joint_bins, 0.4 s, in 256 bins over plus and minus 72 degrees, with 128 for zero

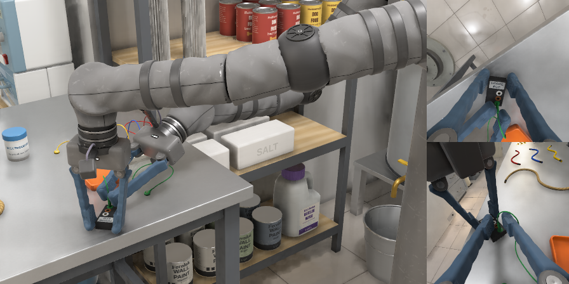R joints 30 5 -35 76 -154 37 -26, 709 63 42, 70 61 -37, 65 -76 0, 16. L joints 75 0 -75 22 -138 94 65, 721 117 18, 4 0 -100, 95 -31 4, 33. Camera 641 973 576, -13 -89 -43, -99 15 -2

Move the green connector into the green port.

122 135 130 144 124 135 131 33 128 129 128 129 128 128 128 35
